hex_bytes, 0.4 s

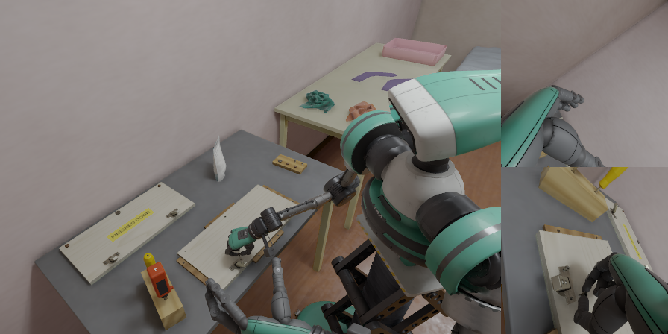R -69 934 682, -7 99 14, -99 -6 -9, 1, tips 17 34 106, 19 55 108, 6 44 73, -10 40 65, -21 39 58. L -22 462 296, -35 -8 93, 94 -1 35, 96, tips 15 12 123, 21 -106 124, 4 -106 125, -13 -107 122, -28 -104 102. Base. Camera 970, -2 61 79, 100 3 0

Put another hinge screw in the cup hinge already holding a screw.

83A7CE86A800800800FF0800800800800800800800800800800800800800800800800800800800800800000800800800800800800800800800800800800800800800800800800
